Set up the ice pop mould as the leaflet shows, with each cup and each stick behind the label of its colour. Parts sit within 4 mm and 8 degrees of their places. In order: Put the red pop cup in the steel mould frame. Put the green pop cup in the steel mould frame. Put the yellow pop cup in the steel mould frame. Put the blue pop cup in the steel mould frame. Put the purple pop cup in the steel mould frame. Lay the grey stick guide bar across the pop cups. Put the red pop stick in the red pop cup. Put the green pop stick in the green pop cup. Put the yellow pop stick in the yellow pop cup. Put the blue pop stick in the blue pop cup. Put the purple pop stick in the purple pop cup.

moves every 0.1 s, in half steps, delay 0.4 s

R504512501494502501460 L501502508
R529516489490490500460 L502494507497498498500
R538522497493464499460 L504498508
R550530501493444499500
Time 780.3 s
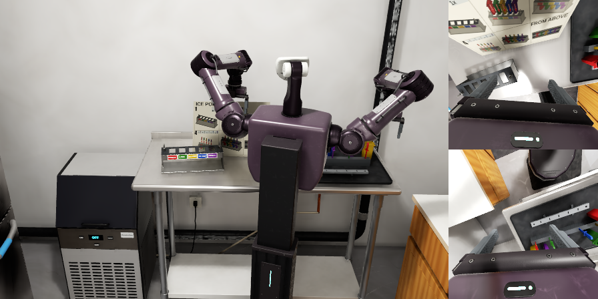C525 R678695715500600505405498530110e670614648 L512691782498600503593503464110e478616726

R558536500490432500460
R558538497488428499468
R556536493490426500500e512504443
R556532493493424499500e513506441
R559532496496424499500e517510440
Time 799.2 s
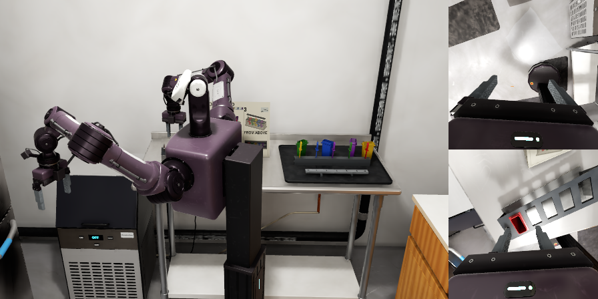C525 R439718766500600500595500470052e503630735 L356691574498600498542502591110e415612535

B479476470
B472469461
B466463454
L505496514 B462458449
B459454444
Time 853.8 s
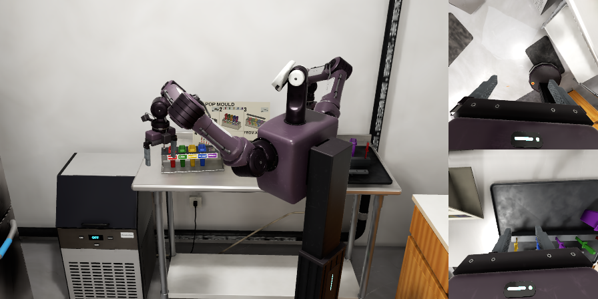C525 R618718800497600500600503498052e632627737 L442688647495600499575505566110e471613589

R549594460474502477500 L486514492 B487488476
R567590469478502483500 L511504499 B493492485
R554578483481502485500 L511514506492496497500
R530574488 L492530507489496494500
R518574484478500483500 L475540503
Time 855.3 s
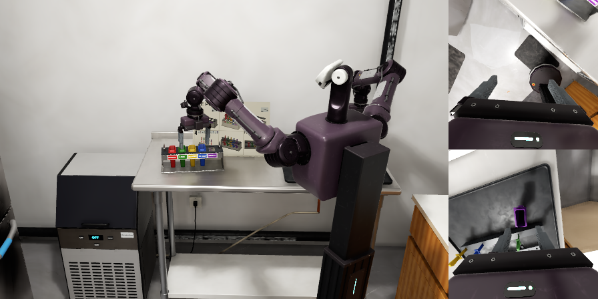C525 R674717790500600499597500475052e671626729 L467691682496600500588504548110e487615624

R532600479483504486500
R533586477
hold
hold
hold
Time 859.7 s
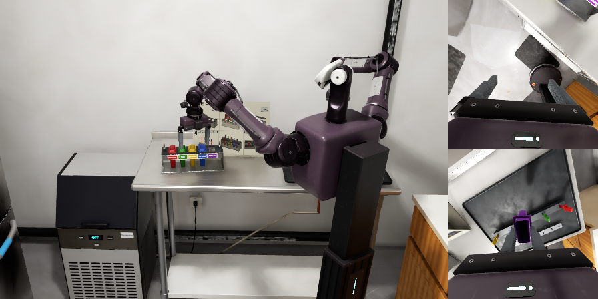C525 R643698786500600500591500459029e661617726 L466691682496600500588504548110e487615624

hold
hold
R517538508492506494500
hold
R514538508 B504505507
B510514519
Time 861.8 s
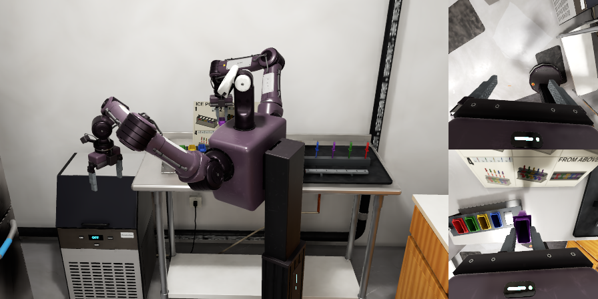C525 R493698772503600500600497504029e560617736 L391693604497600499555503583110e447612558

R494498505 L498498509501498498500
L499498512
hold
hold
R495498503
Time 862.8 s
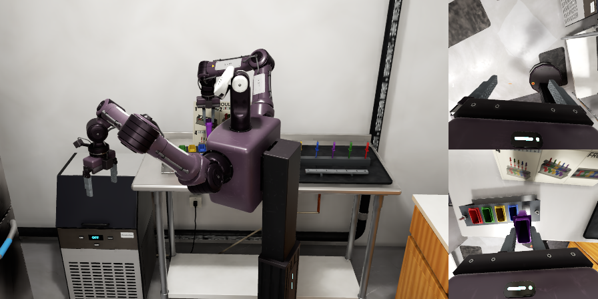C525 R481699768501600500599499510029e547617735 L390692594497600497550504587110e445612550

R517538508
R507532508
R501528506
R498522506499502502500
R496512505 L498498509
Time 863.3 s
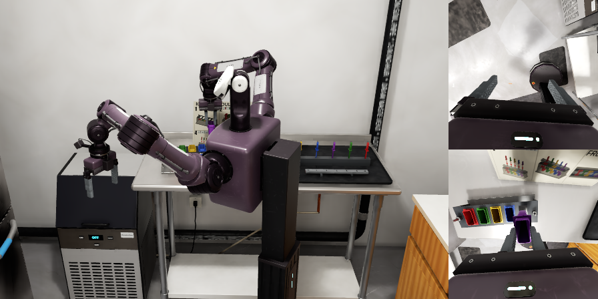C525 R484703768501600501600499510029e551619736 L391693594497600497550504586110e446612549

hold
hold
hold
hold
hold
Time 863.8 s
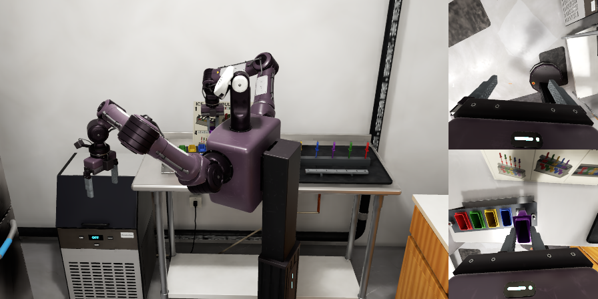C525 R486710769501600501600499509029e552622738 L391692594497600497550504586110e446612549

R497498508
hold
hold
R489514507
R485532509
R488552509
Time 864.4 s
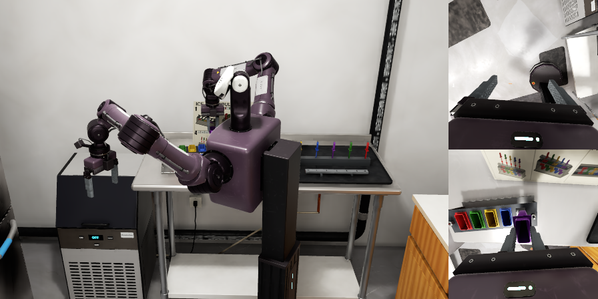C525 R486710769500600501600499509029e552622738 L391692594497600497550504586110e446612549

R492564507
R494566505
R495560503
R496546505
R495534506
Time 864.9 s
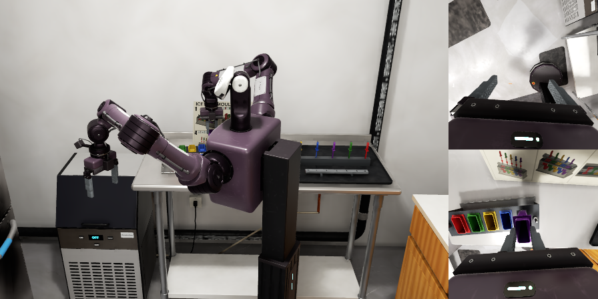C525 R485716770501600501600499509029e550625740 L391692594497600497550504586110e446612549

R495528506
R495526506499500502510
R497518508
hold
hold
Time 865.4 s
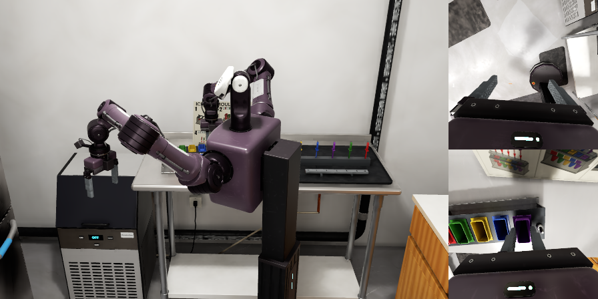C525 R484730769500600501600499509029e548631744 L391692594497600497550504586110e446612549

hold
hold
hold
hold
hold
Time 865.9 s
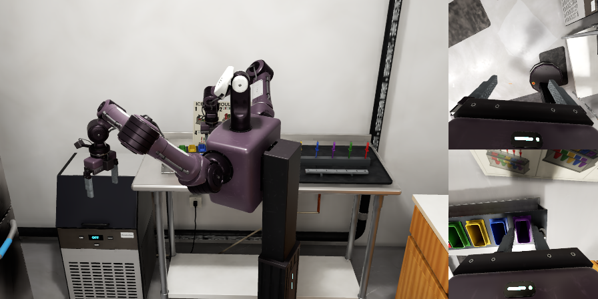C525 R484733770500600501600500509039e547632745 L391692594497600497551504586110e446612549

R495502503
R493502502
hold
hold
hold
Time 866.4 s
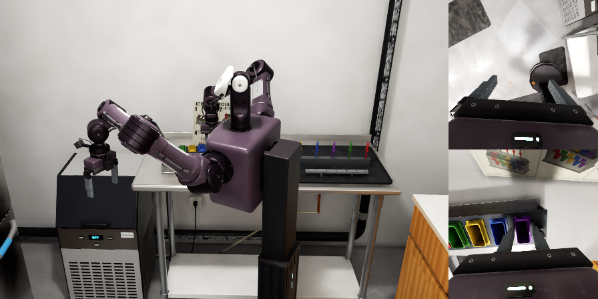C525 R485733770500600501600500509039e547632745 L391692594497600497550504586110e446612549

R495478503
R498452503497508500512
R502436501497530500500
R508434499499552502500
R529452489499566502500
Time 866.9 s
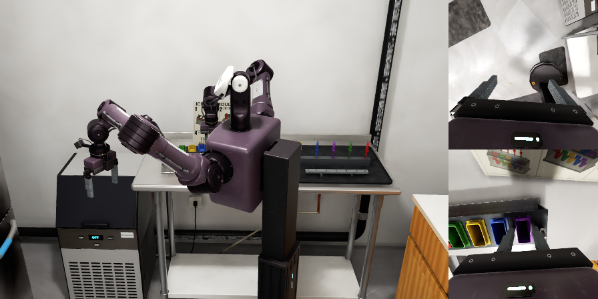C525 R484733770500600501600500509039e547632745 L391692594497600497550504586110e446612549

R552476479497574500500
R568490475497578500500e552476472
R572496473500576500500e549456457
R569498473498570499500e543458455
R564502474496562499500e536458454
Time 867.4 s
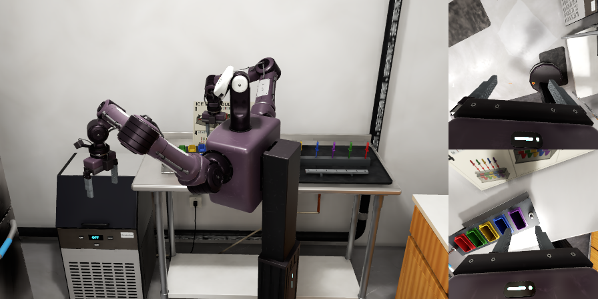C525 R489718766500600500595500468051e556629742 L391692594497600497550504586110e446612549

R550504481496548499500e525462461
R537508488497534498500e515474474
R521510496496518499500
R510508500496506499500
R504508501
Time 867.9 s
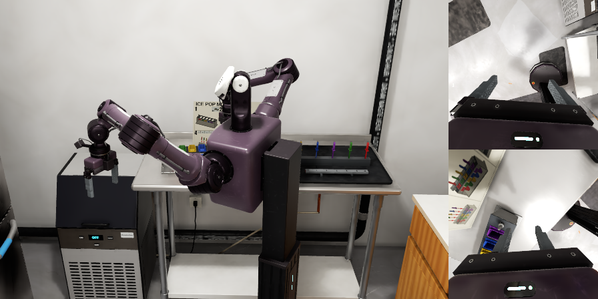C525 R507717757500600500556500417051e574628734 L391692594497600497550504586110e446613549

hold
hold
hold
R504506501
R506506499
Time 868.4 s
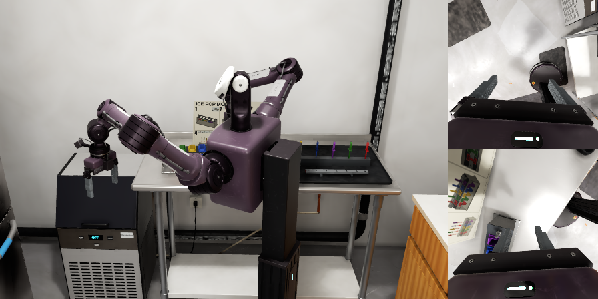C525 R510718756500600500546500411051e577627731 L391692594497600497550504586110e445612550

hold
hold
hold
B497497495
B490492483
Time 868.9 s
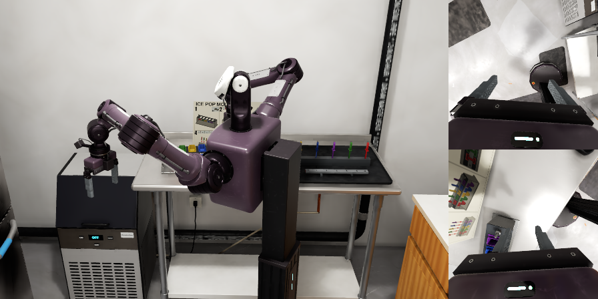C525 R511717756500600500546500411051e578627731 L391692594497600497550504586110e445612549

B481486468
B473480455
R523514503 B467475445
R527520498 L507494513 B462471437
R522522494492500497500 B458469431
R515518494 B457469428
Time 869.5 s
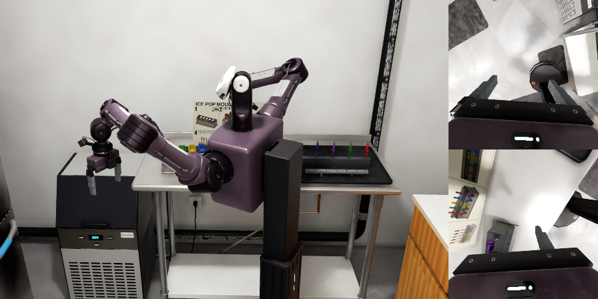C525 R521717757500600501542501409051e589627729 L394693601498600497555503583110e447612554

R503510492 B457468426
R479498501 B460469429
R453488514502500501500 L468512508 B464471435
L439526510 B469475444
R421492520501498493500 B476481457
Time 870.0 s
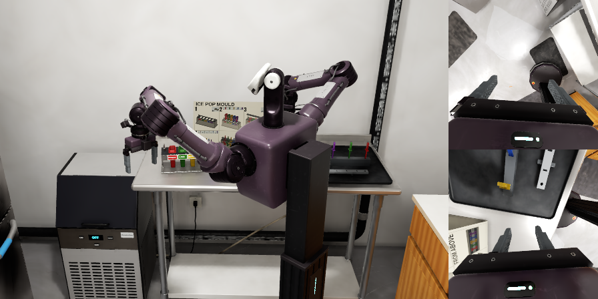C525 R585719756501600499519499402051e639627714 L423691637496600498573504568110e460613578

L421530510 B483489471
R460534496 L454532500 B490496485
R488556483480488480500e502466456
R513576474474488477500e494462462 L494518501494492495500
R507572478476488482500e500468462 L497530500489494494500
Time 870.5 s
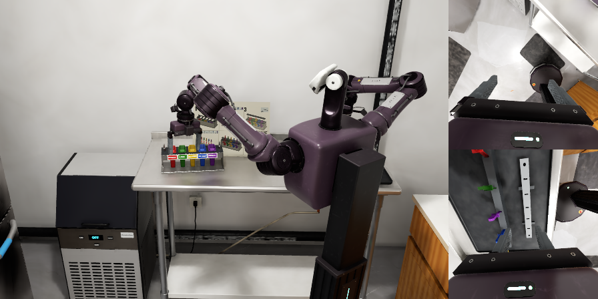C525 R638713746492600506495505400051e678627696 L458688662493600500587506550110e474615605

R494554485481488485500e505472458 L496540499488494493500
R486546489484488485500e509474456 L491536495489494491500
R487544487e510478455 L485530496
R490544484e515480451 L482526496
R494546482484492488500e518482451 L484524498494494495500
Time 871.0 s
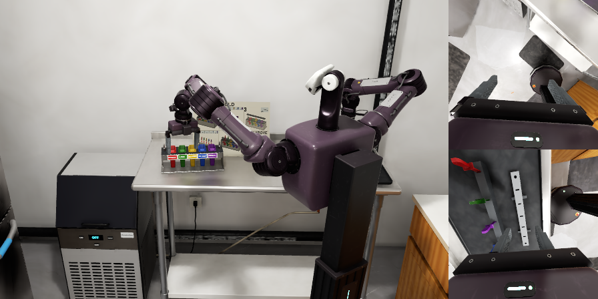C525 R644717741498600501491501400051e679625695 L456690666494600501588505546110e476615606

hold
hold
R499562489e504468452
R493582489e504476465
R486598489486492489500e514498478
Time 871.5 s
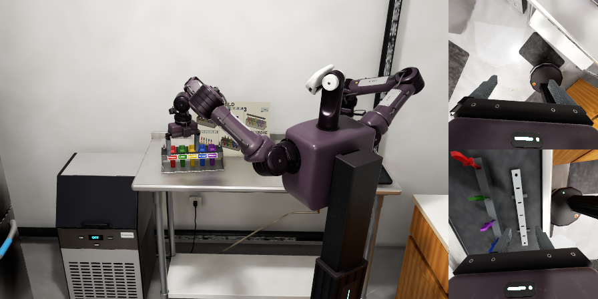C525 R642717741499600501493501400051e677624696 L456692665496600499588504547110e475616608

R482610491487488490500e520510488
R479614491e516512495
R475612490489488491500
R470606489489488494500
R470600487
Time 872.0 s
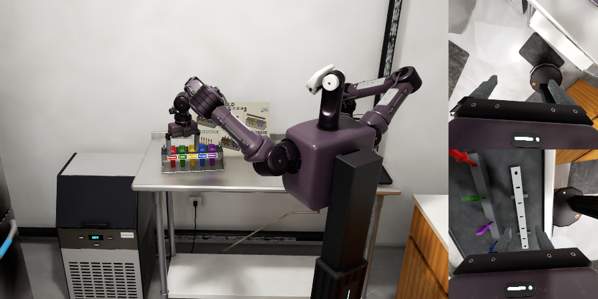C525 R641724742499600501493501400051e675625699 L456692666496600500588504547110e475616608

R470586487489488494500
R470570487 L488522499
R471554485
hold
hold
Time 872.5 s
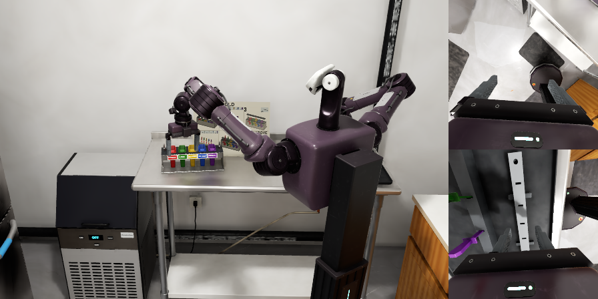C525 R641742743500600500494500400051e674634708 L456692666496600499588504548110e475616608

R475542483
hold
R477544484
R477556484
R477568484
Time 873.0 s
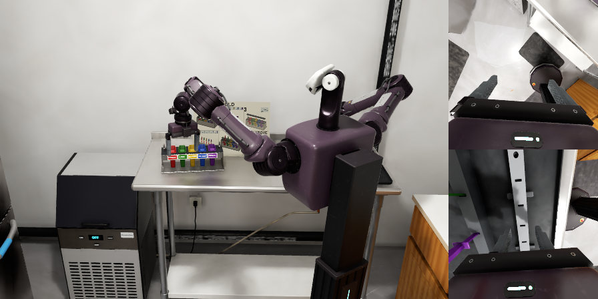C525 R640747743500600500496500400051e673636710 L456692666496600499588504548110e475616608

R477572484490492497500
R478572483
R478570480
R478564480
R478554480
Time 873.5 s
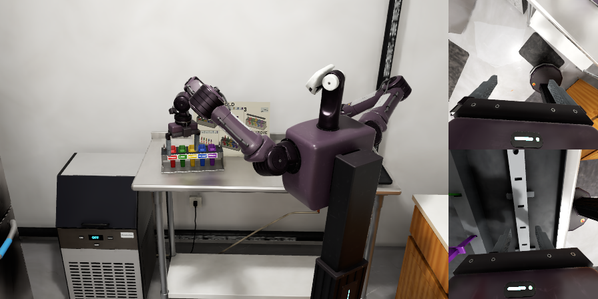C525 R640751744500600500496500400051e673638711 L456692666496600499588504548110e475616608

hold
hold
R475542483488494496460
R475542483488494496460
R478542483491494495460
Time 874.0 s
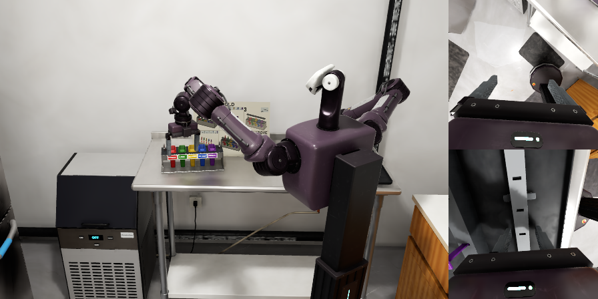C525 R640757743500600500496500400051e673641713 L456692666496600499588504548110e475616608

hold
R482544481488492496460
R480544480488492496472
hold
hold
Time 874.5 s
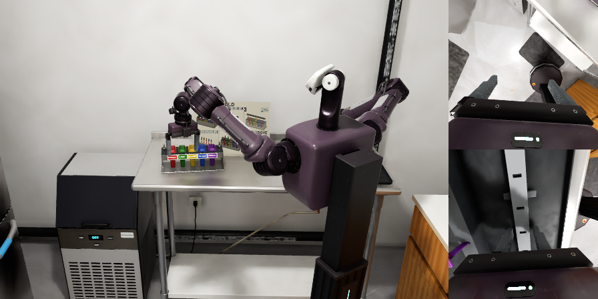C525 R640757744500600500495500400035e672641714 L456692666496600499588504548110e475616608

R482544481
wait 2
R480522484
R478498483
R478484483489492494500
R479480481488490493500e536454441
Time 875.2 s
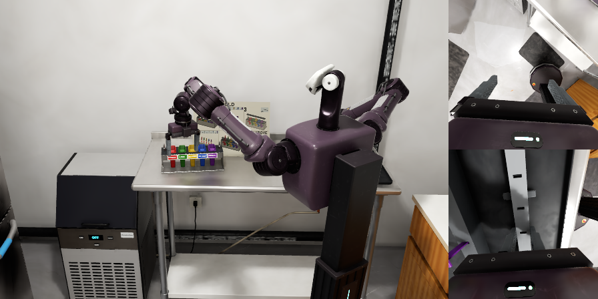C525 R640757743500600500496500400028e672641714 L456692666496600499588504548110e475616608

R482470484e526444437
R488462483486492492500
R492452484486494489500
R496446489484498488500
R493464509481512485500
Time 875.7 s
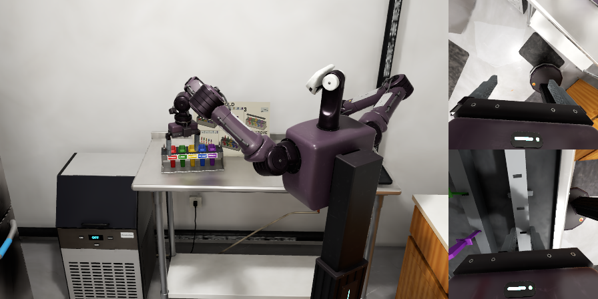C525 R640743743500600500496500400028e674636709 L456692666496600499588504548110e475616608

R489492534480526484500
R474522559482534484500
R465544571485536486500
R480558565487536487500
R495554562490534490500
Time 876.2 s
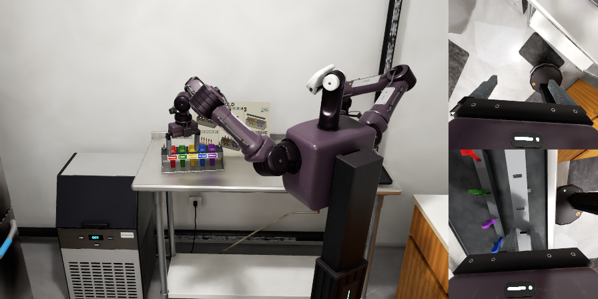C525 R637718748500600499488499401028e671624702 L456691665496600500588504547110e475616608

R507548549492526491500
R511544534492520491500
R518540522
hold
R521538509
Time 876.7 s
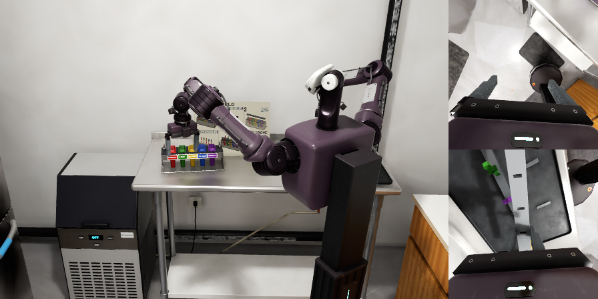C525 R623714768500600500461499408028e652623715 L455692666496600499588504548110e475616608

hold
hold
R522534507 B504504505
B511511515
B519519526
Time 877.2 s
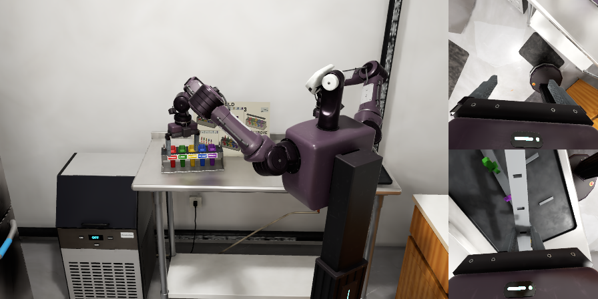C525 R622715770500600499457499410028e648624717 L456692666496600499588504548110e475616608

B527527535
R513540513 L473530499 B533534543
R520544513 L476528499 B538539549
B543543555
R542528502 L526504493 B546546560
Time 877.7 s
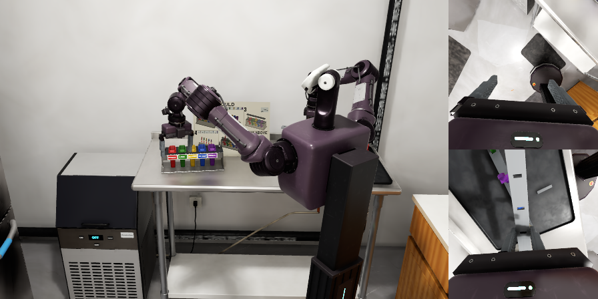C525 R606714774499600500463499407028e637624721 L447691660495600499585505552110e470616605

R545504492498500503500 L551466499501502506500 B547546561
R539466495505496514500 L567436502505504514500 B546545560
R536466500503498515500 L566450506 B541543556
R518482506 B536541553
R502496507 L515498514 B533538549
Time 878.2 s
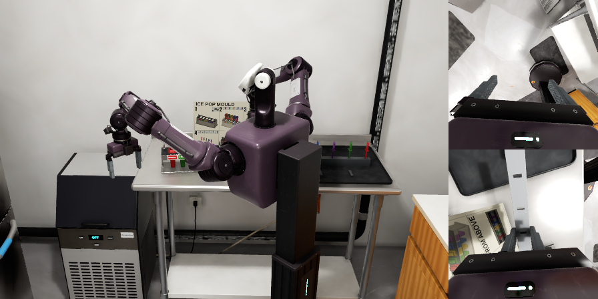C525 R535720781508600497481499402028e591626735 L398699635502600496571501570110e445615584

B529534542
R491500505 L494502511501500498500 B524527534
B518519524
R508498506 B510510513
L515490517
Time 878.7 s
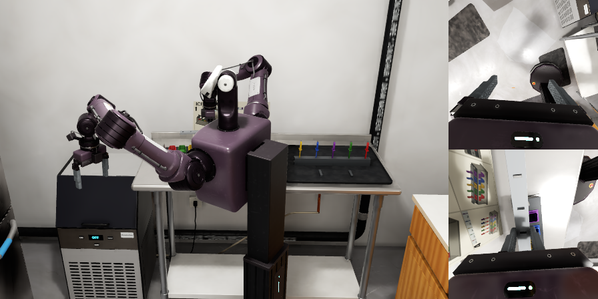C525 R478715773501600500503500400028e545625738 L376692604496600497557505582110e428612557

hold
L502496517
R486500505 L491502511
hold
hold
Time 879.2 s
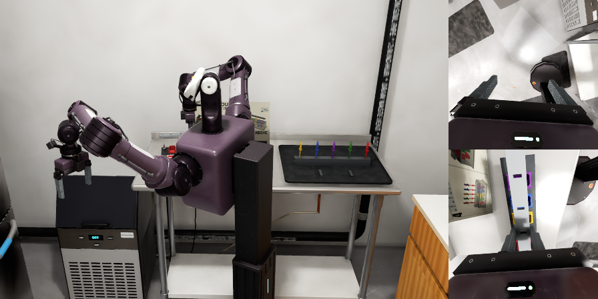C525 R459715767501600500509500400028e525625737 L368692593497600497553504585110e422612547

hold
hold
hold
hold
R508514503500500500500 L503502505
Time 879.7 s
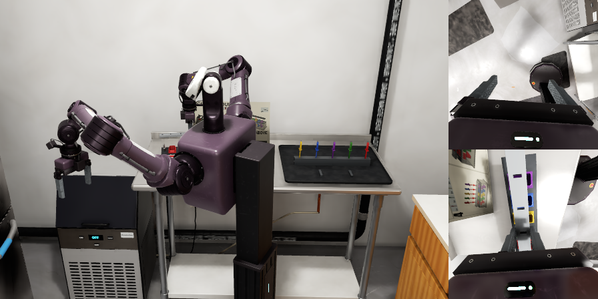C525 R458715767501600500509500400028e524625737 L367693593498600497552504585110e422612548

R510526500
R507526501500500503500 L501500506500500500500
R500522503
R498520503
R496518505
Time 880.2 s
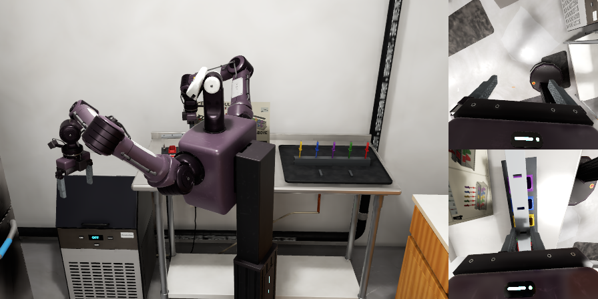C525 R461717768502600500509500400028e525625738 L368693593497600497552504585110e422612547

R495510503 L500498510
hold
hold
hold
hold
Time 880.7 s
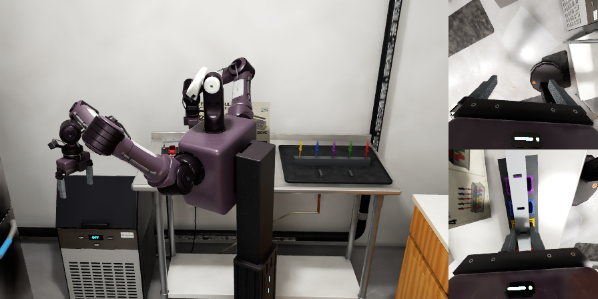C525 R462723767501600501509501400028e527628739 L368693593497600497552504585110e422612547

hold
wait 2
R495502506
R492502507
hold
hold
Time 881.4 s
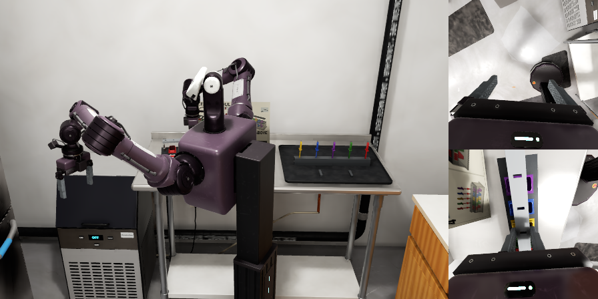C525 R461723767501600501509501400028e527628739 L368693593497600497553504585110e422612547

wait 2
R492502504
R488502503
R485502503
R488504503
R492508504
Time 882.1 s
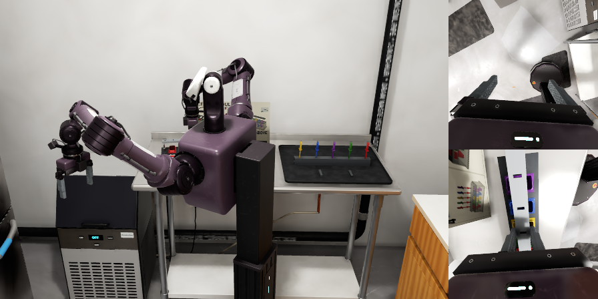C525 R461723767501600501509501400028e526628739 L368693593497600497553504585110e422612547

R495510503
R496510505
R496510505
R496512505
R495512503
